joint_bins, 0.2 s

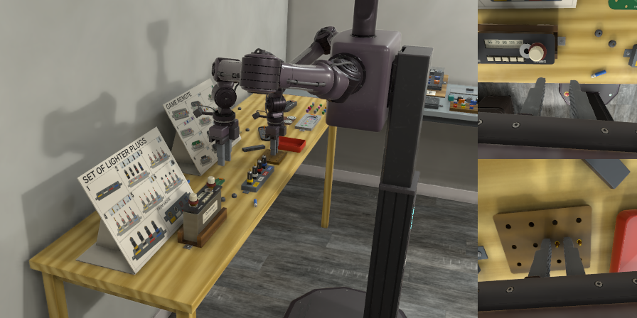R joints 88 53 -122 103 -57 -8 -43, 418 -270 825, 0 0 -100, 1 -100 0, 16. L joints 120 63 -124 122 -78 8 142, 400 278 1009, 0 0 -100, -6 -100 0, 32. Torso joints 784. Base. Camera -217 1651 1661, 35 -85 -40, -92 -39 1

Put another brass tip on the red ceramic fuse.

128 129 128 129 128 128 128 1 128 128 128 128 128 128 128 73 128 128 128 128
